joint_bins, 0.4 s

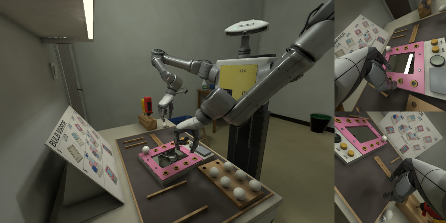R joints 97 83 -105 138 -124 59 -100, 449 -258 108, -7 -7 -99, 99 11 -8, 23, tips 14 23 135, 17 79 135, 7 47 80, -11 44 71. L joints 108 51 -132 110 15 -3 91, 616 65 105, 3 -3 -100, -52 85 -4, 24, tips 14 -23 134, 16 -80 136, 7 -47 80, -11 -43 72. Torso joints 685. Base. Camera 1000 444 426, -59 -75 -29, -77 63 -5

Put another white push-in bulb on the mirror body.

123 116 133 128 133 171 180 57 128 128 128 128 128 128 128 128 128 128 128 128 131 161 107 141 117 141 111 60 128 128 128 128 128 128 128 128 128 128 128 128 128 128 128 128
